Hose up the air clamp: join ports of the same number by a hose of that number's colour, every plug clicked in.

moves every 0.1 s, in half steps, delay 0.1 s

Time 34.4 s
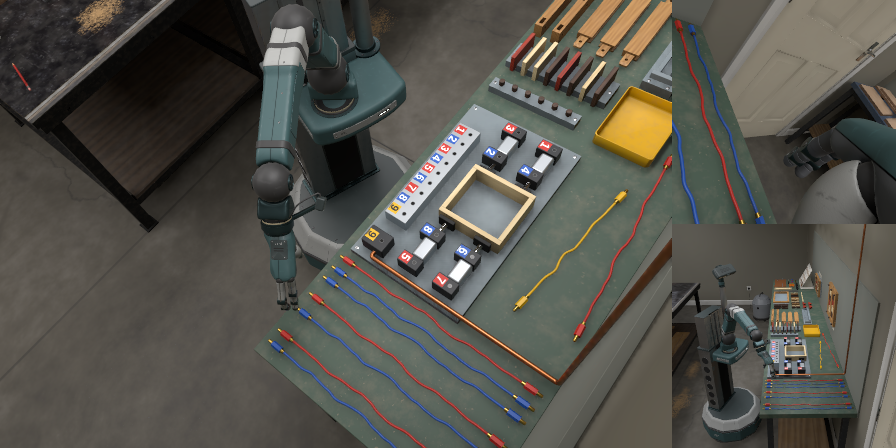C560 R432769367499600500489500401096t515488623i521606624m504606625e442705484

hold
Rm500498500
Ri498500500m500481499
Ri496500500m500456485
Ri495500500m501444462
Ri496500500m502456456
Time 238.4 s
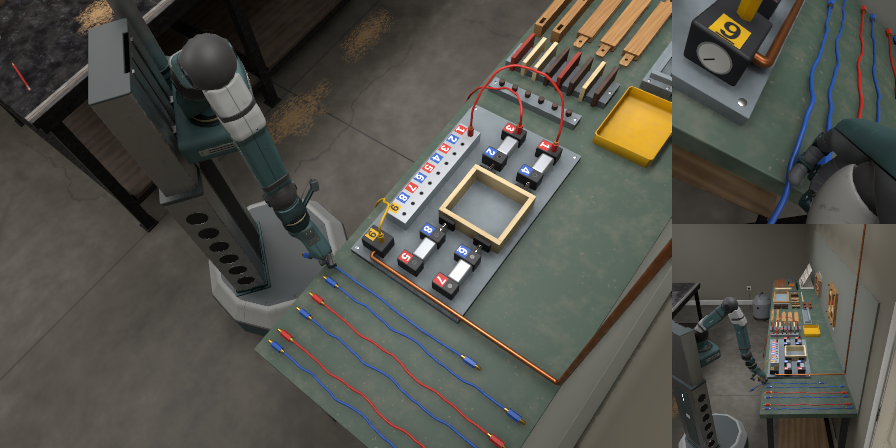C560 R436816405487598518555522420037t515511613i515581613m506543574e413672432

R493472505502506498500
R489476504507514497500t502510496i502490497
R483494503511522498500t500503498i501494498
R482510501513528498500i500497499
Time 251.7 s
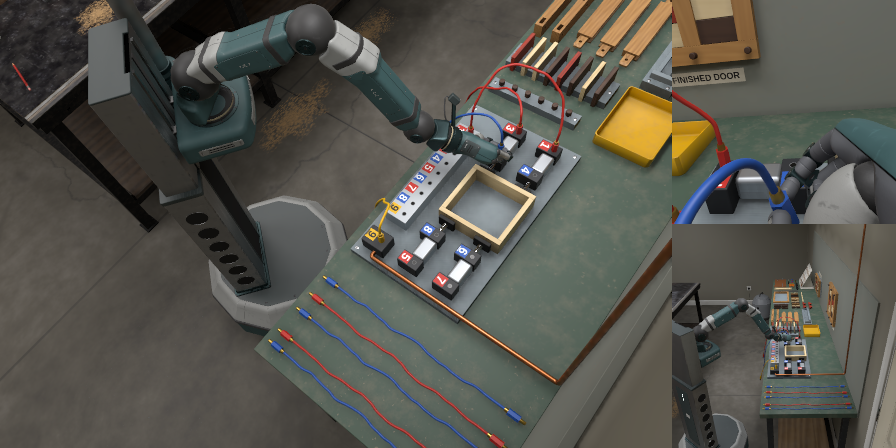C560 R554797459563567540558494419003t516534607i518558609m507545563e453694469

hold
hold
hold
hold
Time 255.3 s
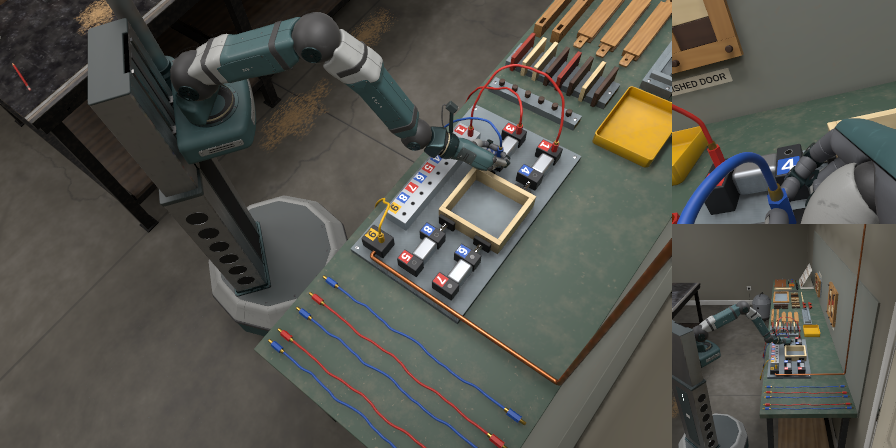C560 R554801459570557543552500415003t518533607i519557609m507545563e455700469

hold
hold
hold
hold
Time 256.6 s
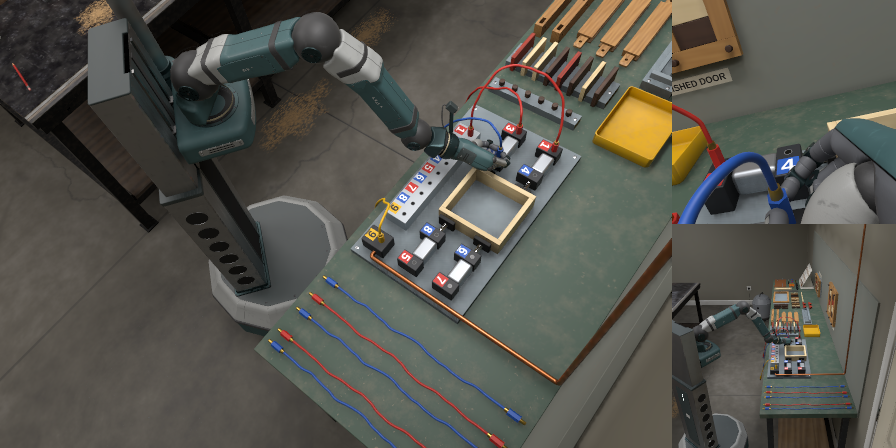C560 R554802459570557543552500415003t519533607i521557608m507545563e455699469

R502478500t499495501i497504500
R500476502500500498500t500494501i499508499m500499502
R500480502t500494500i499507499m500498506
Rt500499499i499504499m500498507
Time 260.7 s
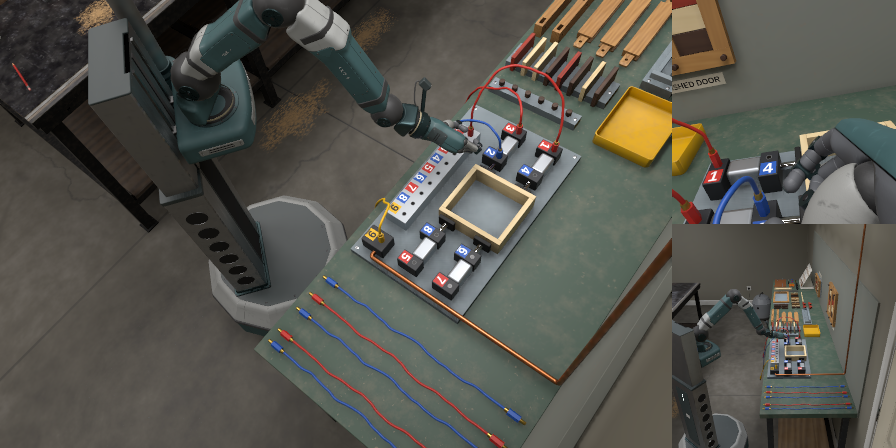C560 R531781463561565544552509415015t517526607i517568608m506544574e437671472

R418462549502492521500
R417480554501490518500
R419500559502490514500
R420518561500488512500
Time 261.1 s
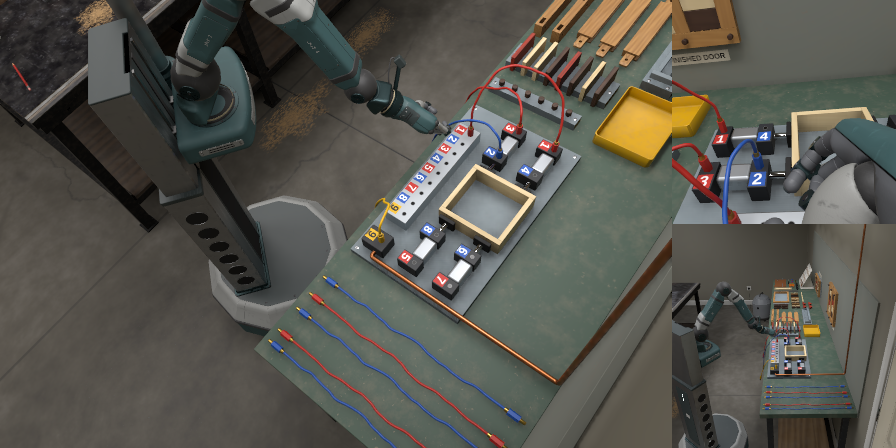C560 R515776472551571548555516418015t517526607i517568608m506543574e427662476

R424536562500486510500
R430548561501486508500
R437558558499486504500
R442566555500488502500
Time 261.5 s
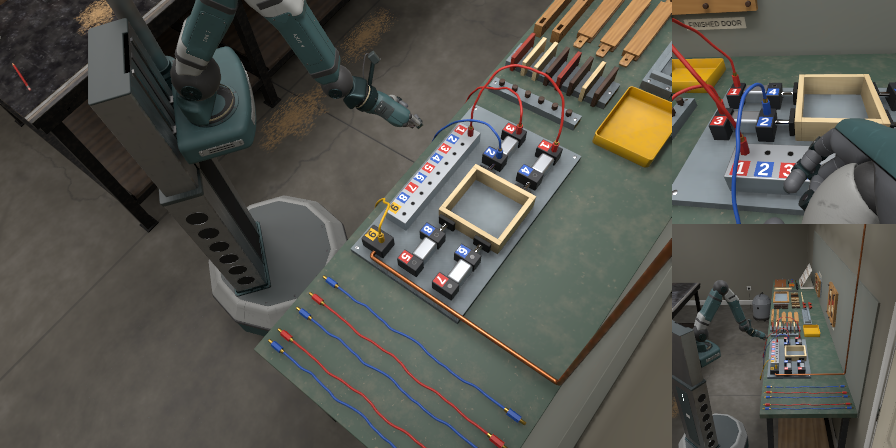C560 R497786486541575552562519424015t517526607i517568608m506543574e426661481

R447576549500488502500
R454584543500490500500
R466592533500492498500
R475598524501494496500
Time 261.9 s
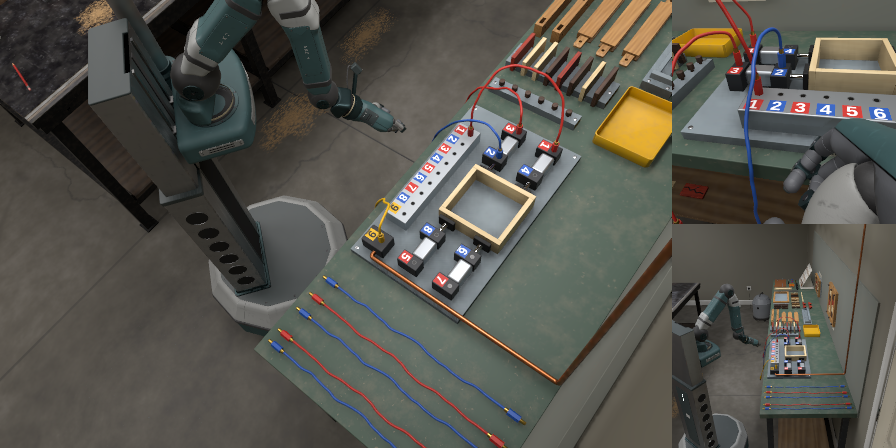C560 R486805495537575555568519429015t517526607i517568608m506543574e441674485

R485602514501496494500
R493604505499498492500
R498604500499500492500
R500604498501500492500
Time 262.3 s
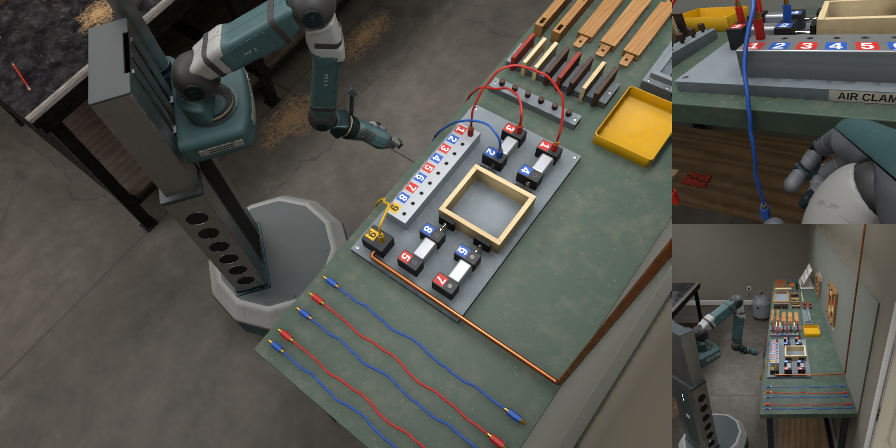C560 R485825497539573556570516430015t517526607i517568608m506543574e454693487

R501604496501502492500
R501604494499502492500
R503604494499500492500
R503602496499500492500
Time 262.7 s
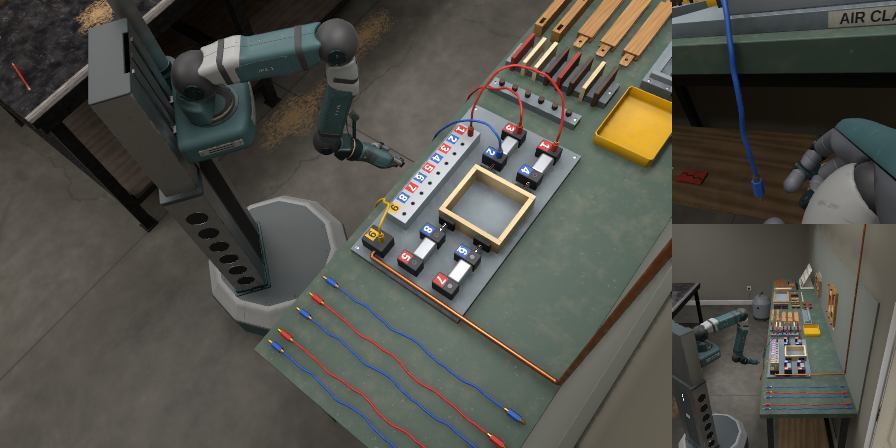C560 R485851497545570556570511430015t517526607i517568608m506543574e462728487

R501594496499502492500
R499582494501502494500
R501562494501502496500
R501540496499500496500
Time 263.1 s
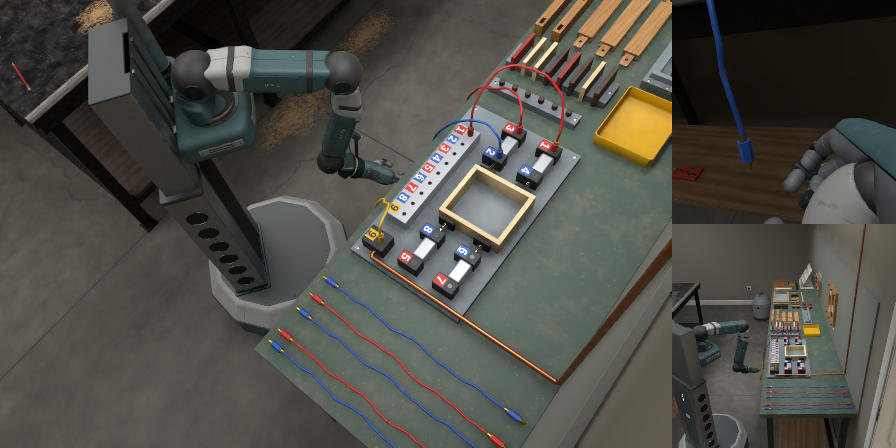C560 R486868496548567556570508429015t517526607i517568608m506543574e461748486

R500518498
R500504498500500500500
hold
hold
hold
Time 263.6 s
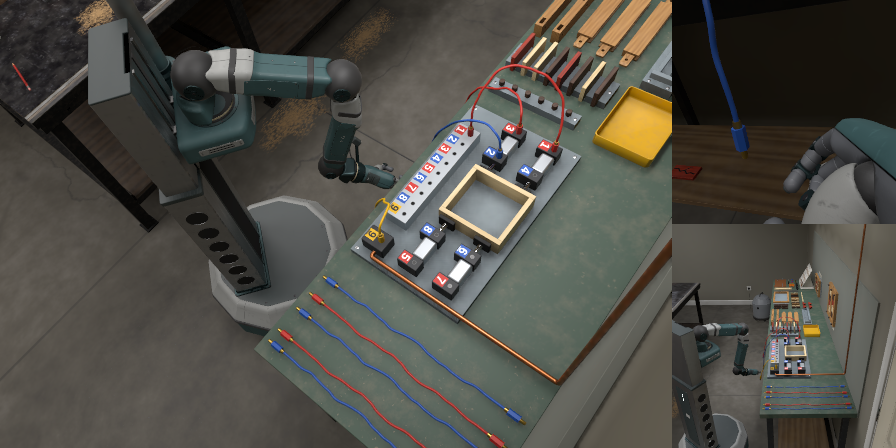C560 R486871496549567556570507429015t517526607i517568608m506543574e460750486

R519498495500502500500
R541496489502504502500
R560494484502506502500
R568494484502506502500
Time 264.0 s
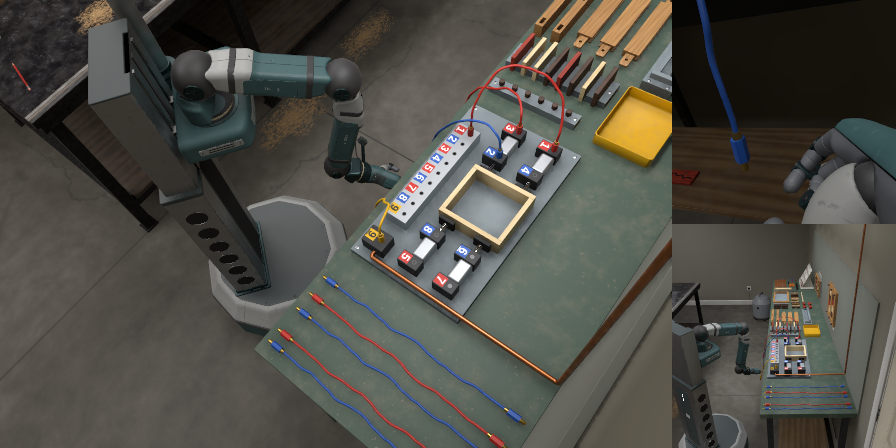C560 R492870494550567555569508428015t517526607i517568608m506543574e460749485

R567494488
R562494497500502502500
R548498506500498502500
R536498516500496500500
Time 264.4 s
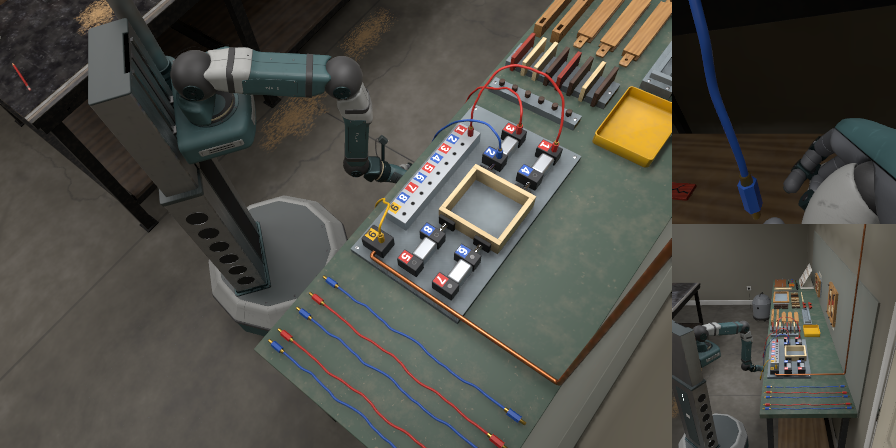C560 R506869493550567555568510427015t517526607i517568608m506543574e461746484

R527498519500496500500
R519500518500496500500
R510500510
hold
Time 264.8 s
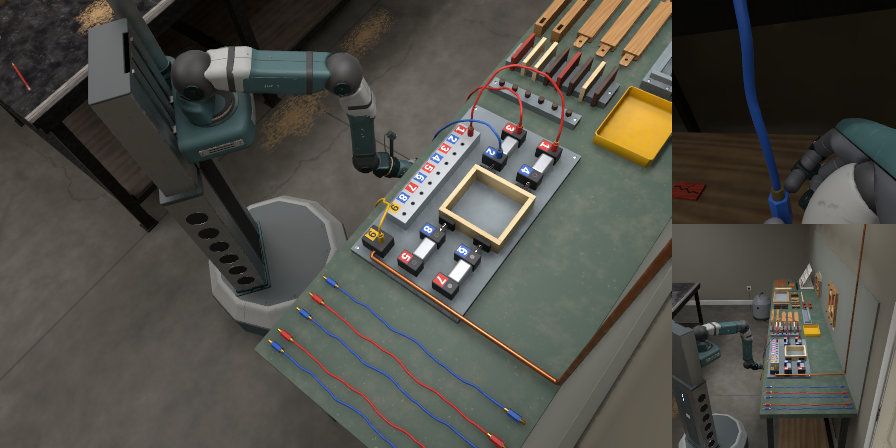C560 R511869497548567556570510429015t517526607i517568608m506543574e461746486

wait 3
Rt500505500i500495500
hold
hold
Ri501495500
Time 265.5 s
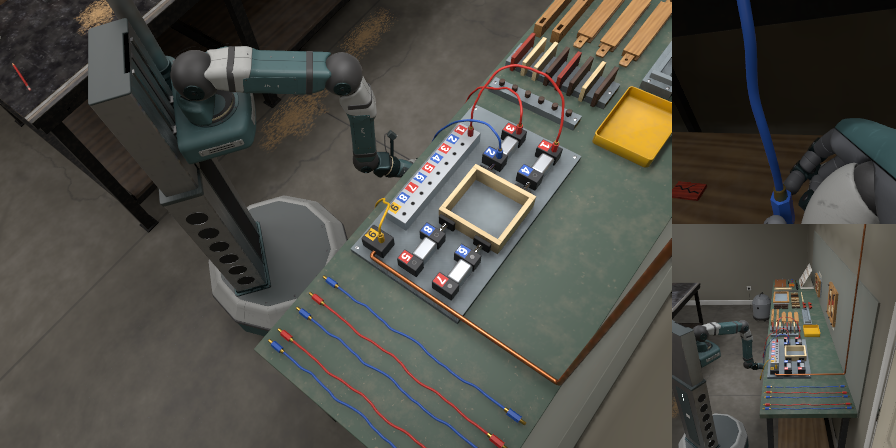C560 R511869497548567556570510429009t517530607i518564608m506543574e461745486

Rt500501500i501495500
Rt500502500i501495500
Rt500503500i500495500
Rt500500499i500499499
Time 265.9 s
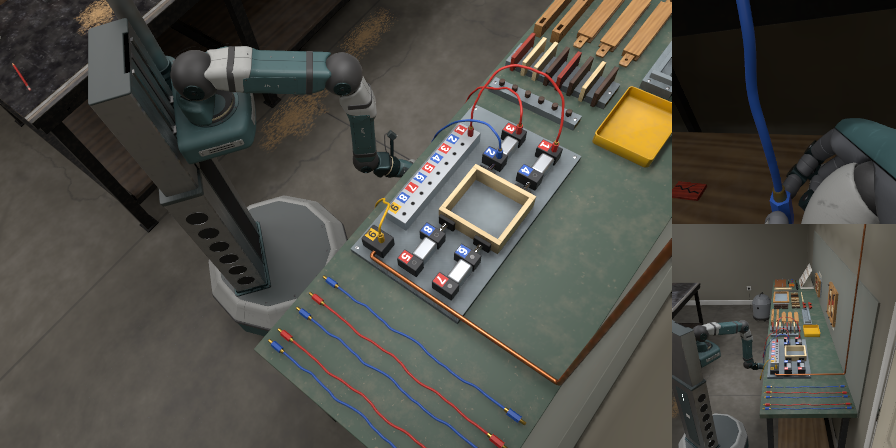C560 R511869497548567556570510429005t517532607i518560608m506543574e461745486

Rt500501498i500497498m500500498
Rt501503497i501496497m500500497
Rt501504498m500500497
Rt501505499i501495498m500500497
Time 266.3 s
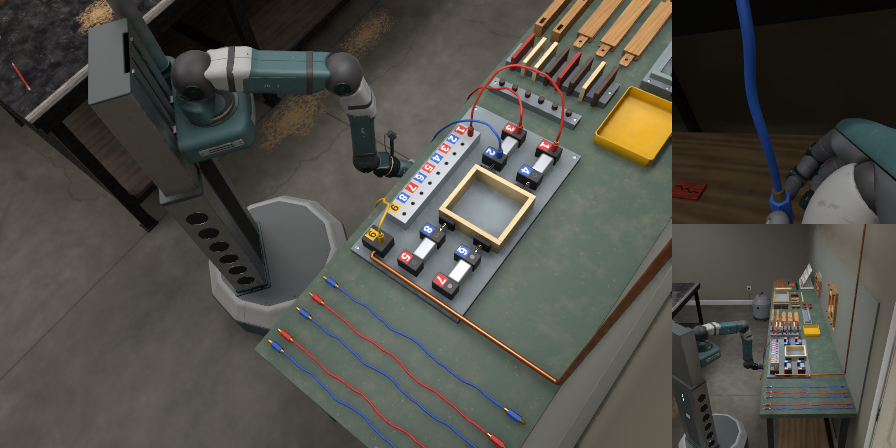C560 R511869497548567556570510429004t517532606i518559608m506543573e461745486

Rt500504499i501494498m500500497
Ri501494497m500500497
Ri501494497m500500497
Rt501506497i502492495m500500497
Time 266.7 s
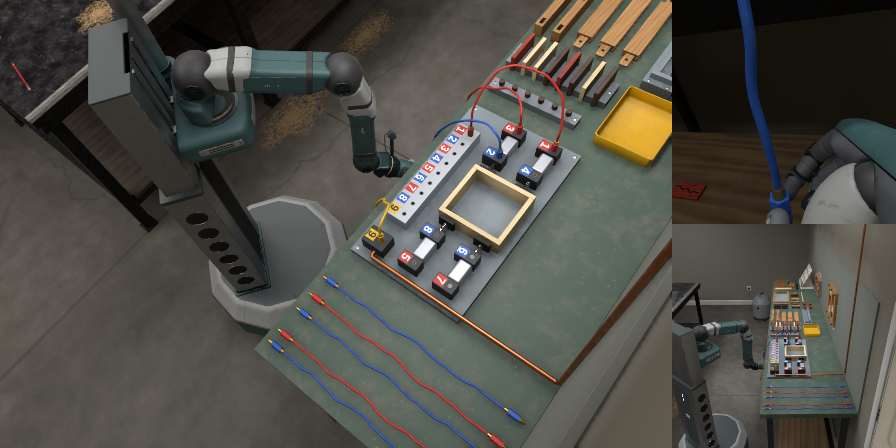C560 R511869497548567556570510429003t518533606i518559608m506543568e461745486

R502500500t501513493i503486491m500500497
R502496500t502520489i504480486
R495478505499498504500m500501498
R486456512497496506500t502517491i504482489m500501498
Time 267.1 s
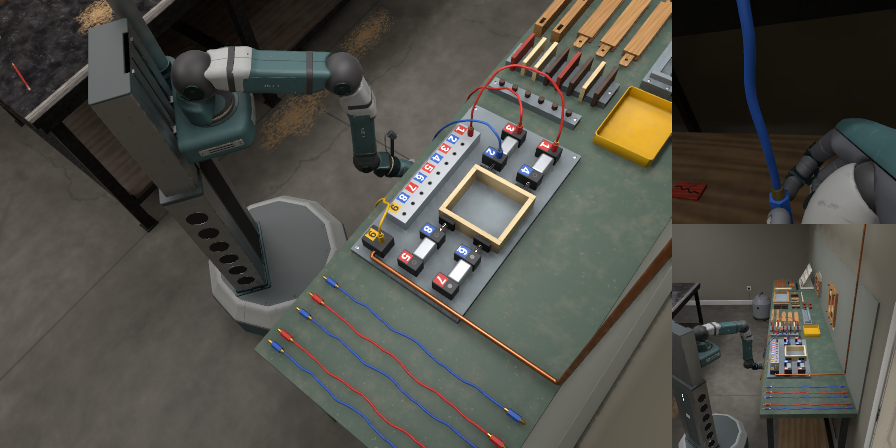C560 R512869497548567556570510429003t517534606i518558608m506543565e461745486

R478432519497492508500t502513494i503486492m500500497
R475414524494490509500t501511495i502488493m500501498
R475404524494490511500t501513493i503486491
R475400524494490511500t502516491i504484489
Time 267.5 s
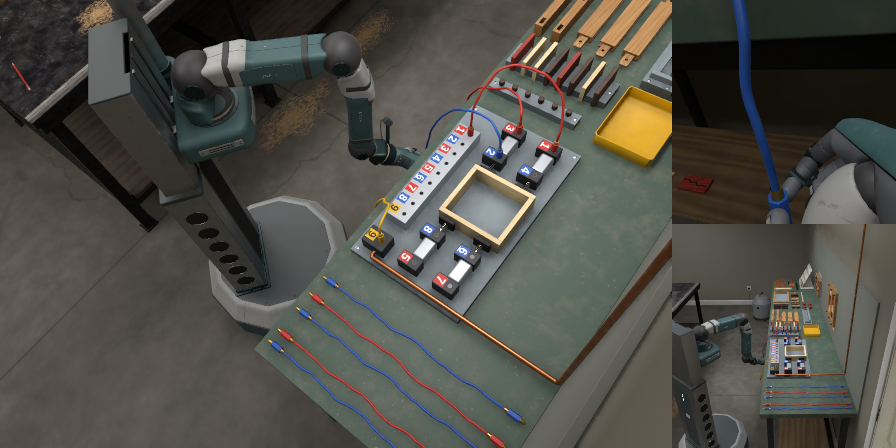C560 R506853501540572556573512433003t517533606i518558609m506545562e462722489

R480398521493488507500t502518490i504482487
R487398516491488505500t503520488i505480485
R494396509489488502500t503522487i505479484
R500394502490488500500
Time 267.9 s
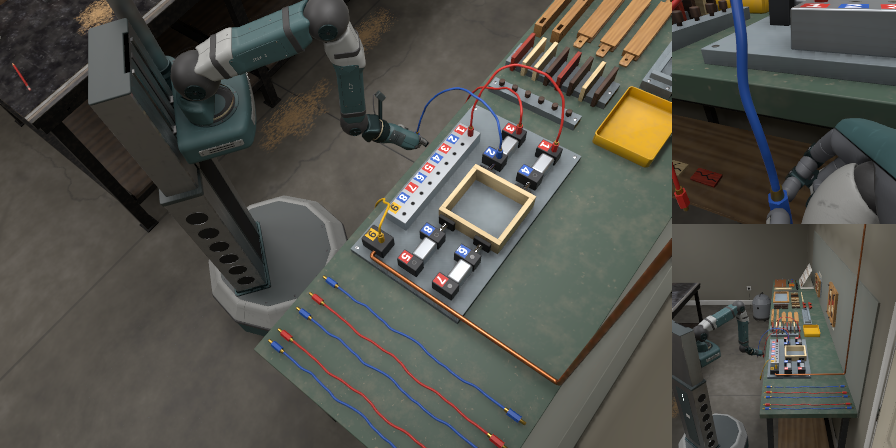C560 R502830504532577555578511438003t518534606i518558609m506545562e455697491

R505396497488490498500
R507396493489490496500
R510396490487490496500
R513398486487492496500
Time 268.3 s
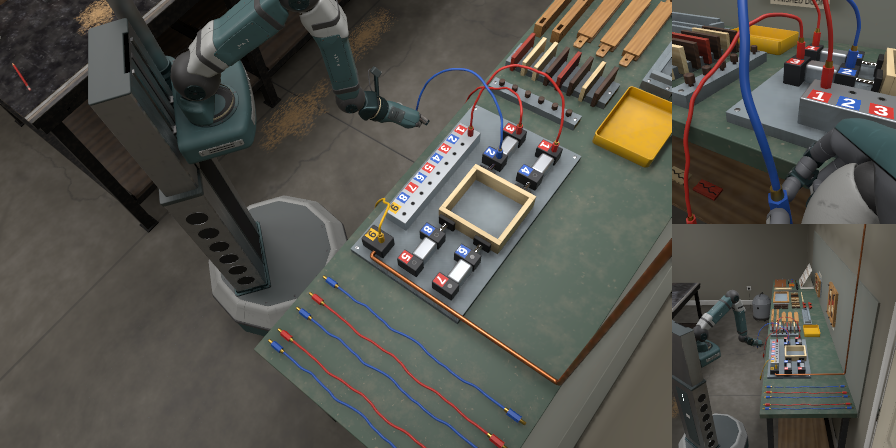C560 R503810503530581550582505443003t518534607i518558609m506545562e447681489

R520404479489494494500
R530410471491498492500
R543428455496506489500
R555452441498512487500t502518490i504481486
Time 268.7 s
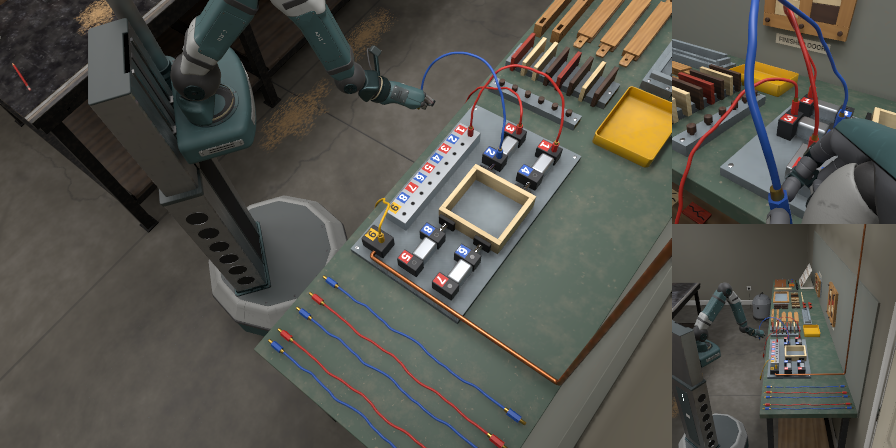C560 R509787496533584544584495446003t518534607i518558609m506545562e431664485

R565480430502516486500t501514493i503484490m500501499
R566504424507520485500t501510495i502488492
R566516426511522484500i502487492
R561522430511520486500t502513493i503485490m500499500
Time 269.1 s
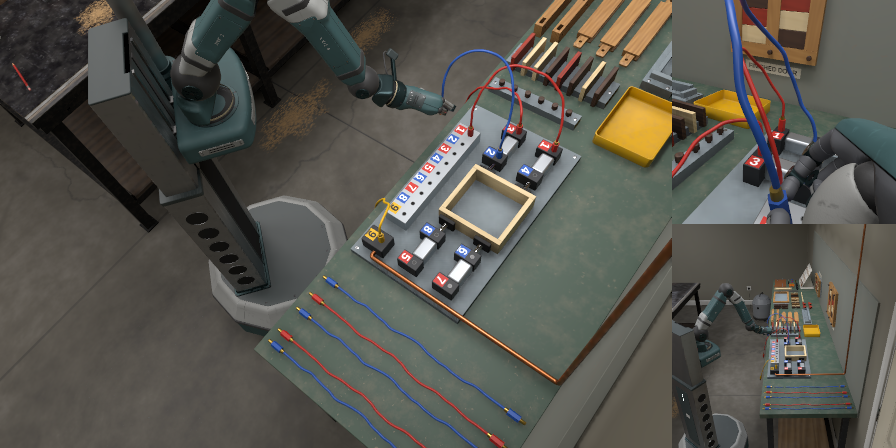C560 R521783483545579541577489437004t517534607i518558609m506546562e435668480

R544532445512518488500t502515492i504484489m500499501
R527540462514514490500t502517491i502482487
R512540480511510494500t503519489i504480485
R504536491511508496500t502516492i504483488
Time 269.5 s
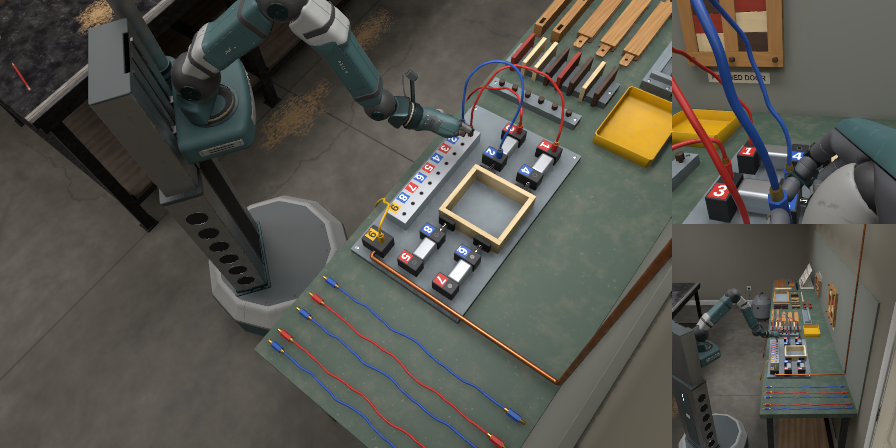C560 R532790472558570542566490425003t517533607i519558609m506545562e445680475

R499532496511508498500t501512494i502487491m500501499
R498530498508506499500t501510495i502489492m500500499
R498518498504504499500
Rt502509496m500500501
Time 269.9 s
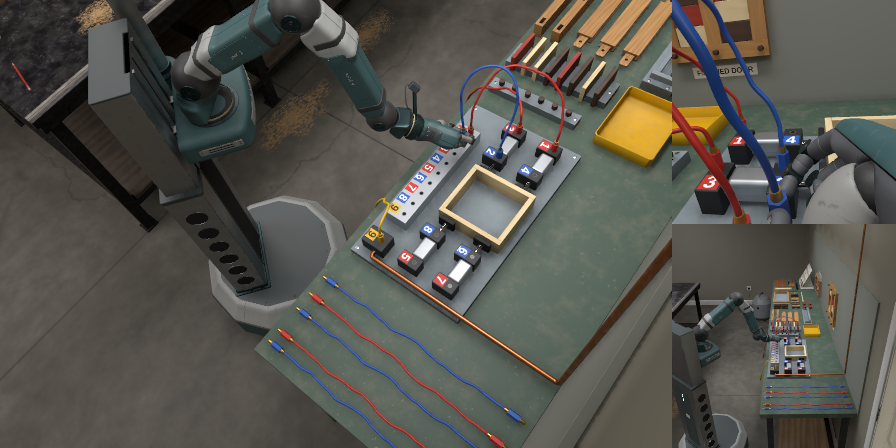C560 R533797471561566544562494422003t517534606i519558609m506546562e448685474

R500500500500500500500
hold
hold
hold
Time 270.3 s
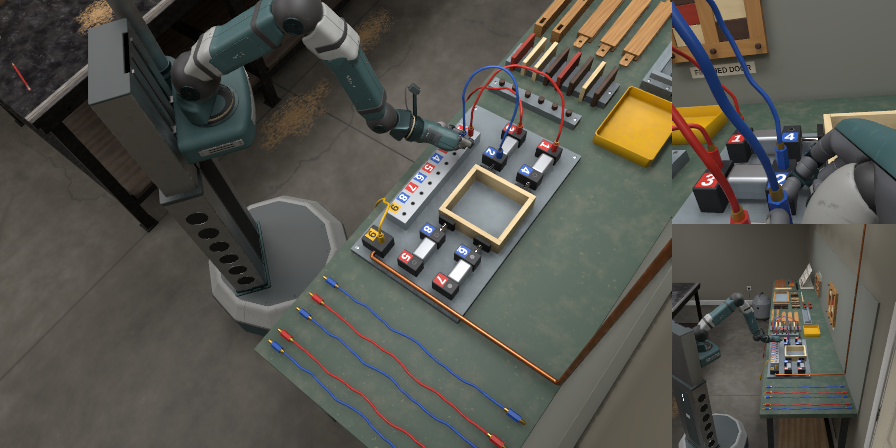C560 R533797471561566544562494422004t518533607i518558608m506546563e448685474

hold
hold
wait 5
R498502500507504497500
R496506499511506494500
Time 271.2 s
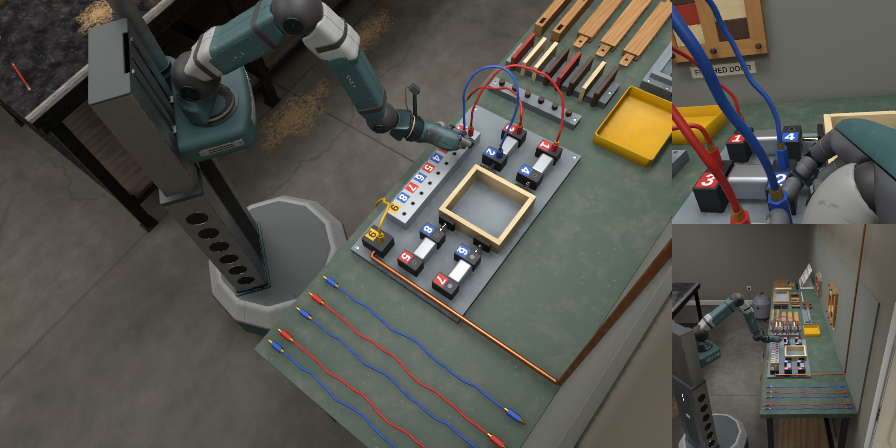C560 R533797471562565544562495421004t518533607i518558608m506546563e449685474

R496506499
R498504500502502498500
R500508500
R500510500
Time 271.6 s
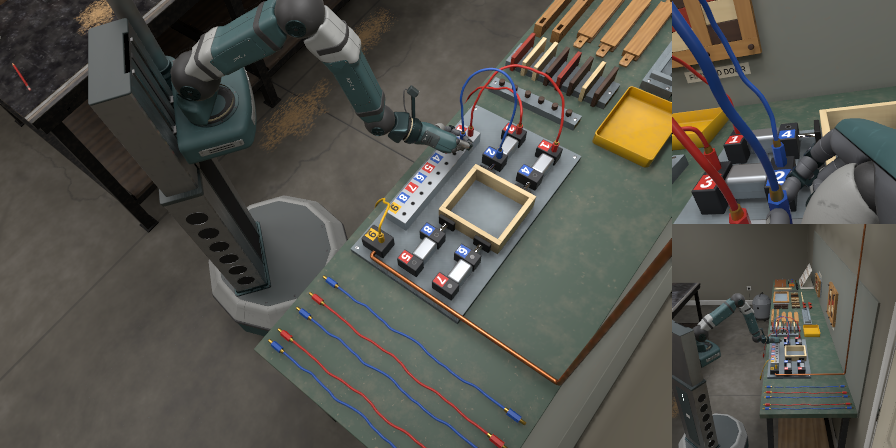C560 R532798471564562545559497420004t518533607i518558608m506546563e450687474

R500512500
R500514500
R500516500t501511495i503487492m500499500
R500518502t500513494i503486491
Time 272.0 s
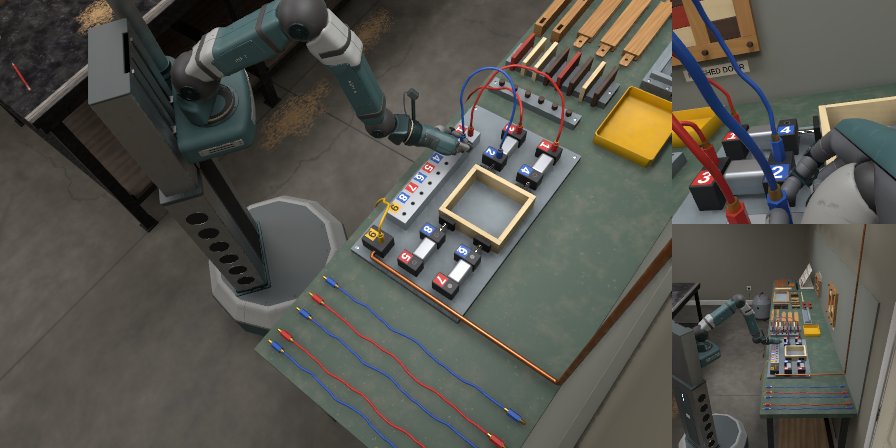C560 R532800471565562545559496420004t519533607i518558608m506546563e451689473

Rt500515492i504484489
R498510502t500518491i504482488
Rt501520489i505481486
Rt501522487i505479484
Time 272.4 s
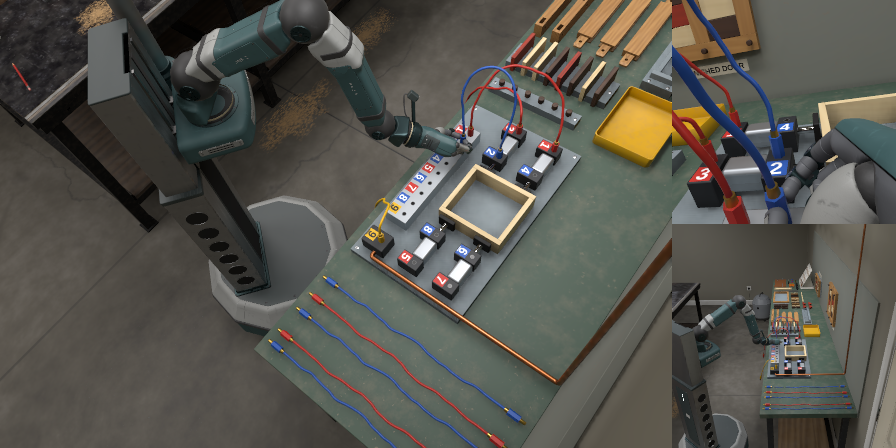C560 R532801471565561545559496420003t519533607i518558608m506545563e451690473

hold
hold
R500504500t500517491i503483489
R500498500500500500500t500506498i501494497
R502488500t500499500i500501500
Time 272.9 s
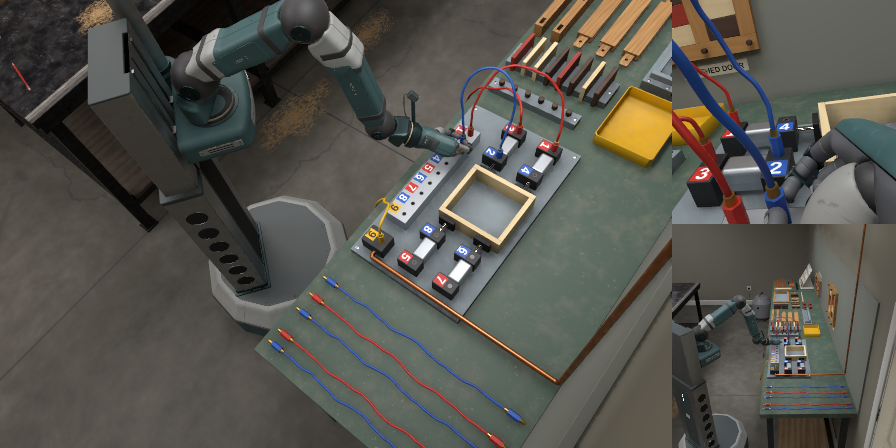C560 R532802471565562545559496420003t519533607i519557608m506545563e451689473

R502478502t500497500i499503500
R501474504t501495501i499505499
R501480504
R502490502t500499500i499504500m500499503
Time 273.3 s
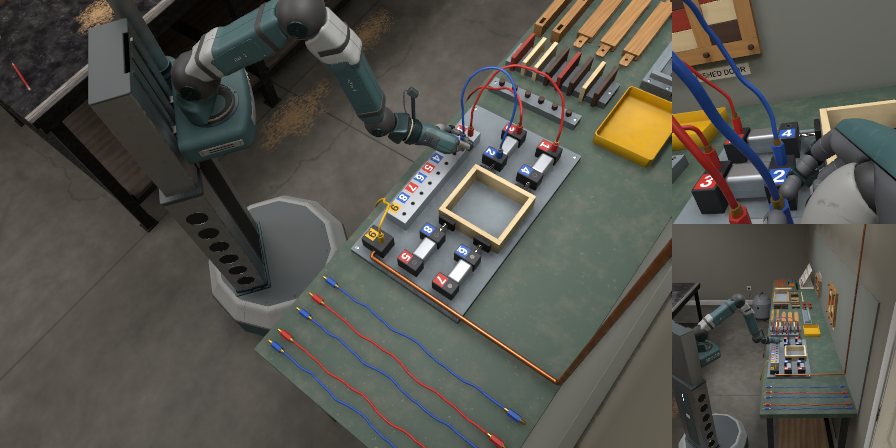C560 R532797471565561545559496420009t519530607i518561607m506545563e449686474

Rt499501499m500499507
Rm500498507
Rt499501499m500499507
Rm500500505
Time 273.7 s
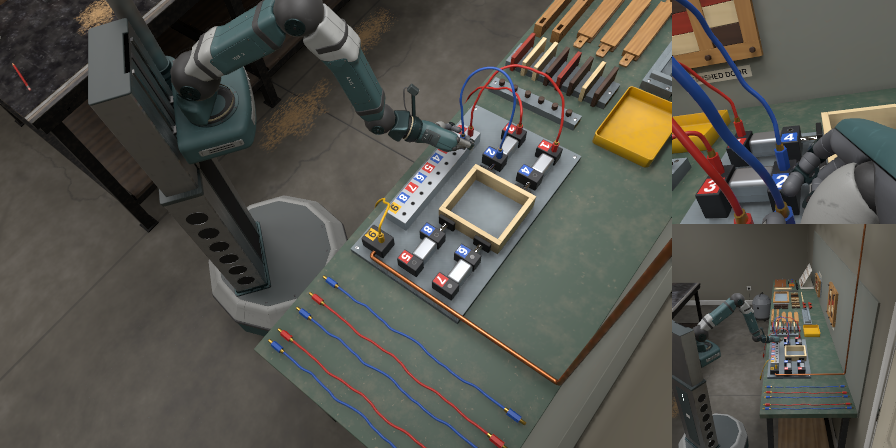C560 R533797472565561545560496420009t518529607i518564608m506543569e449686474

Rt499500500m500501504
Rt499505500i500495500
R500500502500500500500i501495500
Ri501495500m500500501
